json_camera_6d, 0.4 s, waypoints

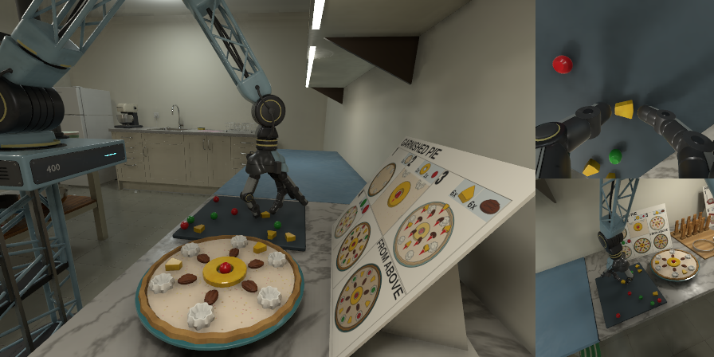R -7 89 713, -3 97 25, 85 -11 51, 33, tips 0 -29 176, 30 125 156, 0 27 178, -30 123 159. Camera 305, 3 -97 -25
{"arm": {"position": [-0.007, 0.089, 0.713], "rotation": [-0.521, -0.231, 0.822, 0.853, -0.111, 0.510], "gripper": 0.033, "thumb": [0.000, -0.029, 0.176], "index": [0.030, 0.125, 0.156], "middle": [0.000, 0.027, 0.178], "ring": [-0.030, 0.123, 0.159]}}

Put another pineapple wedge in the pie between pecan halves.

{"arm": {"position": [-0.007, 0.089, 0.713], "rotation": [-0.522, -0.230, 0.822, 0.853, -0.113, 0.510], "gripper": 0.022, "thumb": [0.000, -0.024, 0.176], "index": [0.030, 0.125, 0.156], "middle": [0.000, 0.022, 0.178], "ring": [-0.030, 0.125, 0.156]}}
